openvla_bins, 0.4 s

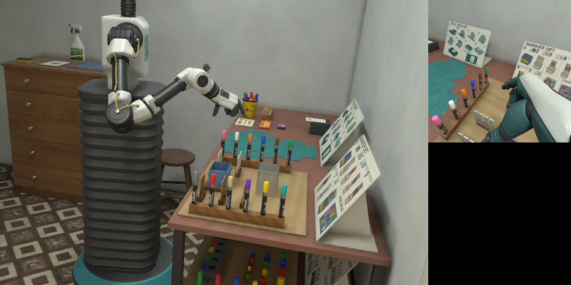R 60 -114 1702, 6 65 76, 100 0 -8, 72, tips 15 -12 123, 15 105 124, 6 43 74, -10 40 67, -22 39 60. Base. Camera 731, 7 -94 -32

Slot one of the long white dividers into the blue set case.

120 145 157 147 148 138 191 128 128 128 128 128 128 128 128 128 128 128 128 128 128 128 128 128 128
